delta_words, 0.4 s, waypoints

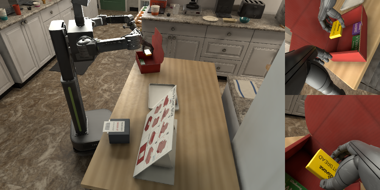R 63 757 1512, 7 100 1, 96 -7 28, 45, tips 12 9 105, 18 67 105, 3 67 105, -11 67 102, -23 63 92. L -33 736 1672, 0 100 1, -81 0 59, 81, tips 12 11 103, 18 -89 104, 4 -89 105, -11 -90 102, -23 -88 86. Base. Camera 1757, 2 63 77, 100 -3 0

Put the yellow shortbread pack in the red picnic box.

R right 19 down 89 away 28 tipaway 1 cw 4 close 15t500513499i500493499m500497500r500498500l500500500 L right 0t500500500i500500500r501501500l500500500 B500500500
